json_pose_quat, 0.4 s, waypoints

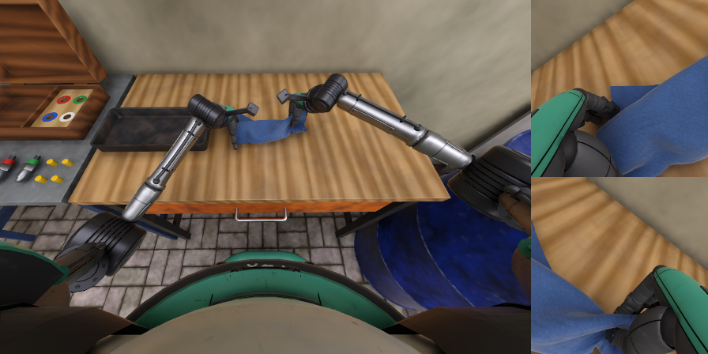R 588 -90 836, 3 14 -99, 99 14 5, 0, tips 14 36 124, 17 50 125, 5 48 126, -12 50 121, -27 49 110. L 554 106 814, 3 -10 -99, -100 -7 -3, 96, tips 15 10 124, 21 -103 125, 4 -104 125, -12 -105 122, -28 -103 103. Base. Head 0 54. Camera 121 0 1284, 48 0 -88, 0 -100 0
{"right": {"position": [0.588, -0.090, 0.836], "rotation": [0.035, -0.652, -0.755, -0.063], "gripper": 0.000, "thumb": [0.014, 0.036, 0.124], "index": [0.017, 0.050, 0.125], "middle": [0.005, 0.048, 0.126], "ring": [-0.012, 0.050, 0.121], "little": [-0.027, 0.049, 0.110]}, "left": {"position": [0.554, 0.106, 0.814], "rotation": [0.025, 0.730, -0.681, 0.047], "gripper": 0.096, "thumb": [0.015, 0.010, 0.124], "index": [0.021, -0.103, 0.125], "middle": [0.004, -0.104, 0.125], "ring": [-0.012, -0.105, 0.122], "little": [-0.028, -0.103, 0.103]}, "base": [0.000, 0.000, 0.000], "head": [-0.001, 0.951]}

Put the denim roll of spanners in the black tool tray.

{"right": {"thumb": [0.017, 0.059, 0.115], "index": [0.020, 0.035, 0.119], "middle": [0.005, 0.042, 0.122]}, "left": {"position": [0.554, 0.105, 0.811], "thumb": [0.014, 0.010, 0.124], "index": [0.021, -0.104, 0.125], "middle": [0.003, -0.104, 0.126]}}
